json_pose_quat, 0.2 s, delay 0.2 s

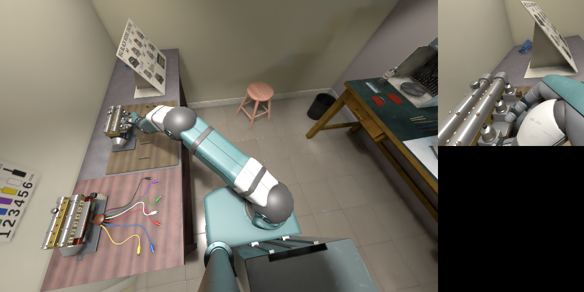R 610 594 1036, 3 82 -58, 100 -6 -2, 15, tips 15 26 125, 15 69 126, 7 44 73. Base. Head -9 60. Camera 6 163 1709, 49 -8 -87, -16 -99 0
{"arm": {"position": [0.610, 0.594, 1.036], "rotation": [0.323, -0.648, -0.606, -0.329], "gripper": 0.015, "thumb": [0.015, 0.026, 0.125], "index": [0.015, 0.069, 0.126], "middle": [0.007, 0.044, 0.073]}, "base": [0.000, 0.000, 0.000], "head": [-0.158, 1.046]}

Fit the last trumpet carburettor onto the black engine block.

{"arm": {"position": [0.609, 0.589, 1.041], "rotation": [0.324, -0.648, -0.607, -0.328], "thumb": [0.015, 0.025, 0.125], "index": [0.015, 0.068, 0.126], "middle": [0.007, 0.043, 0.073]}}
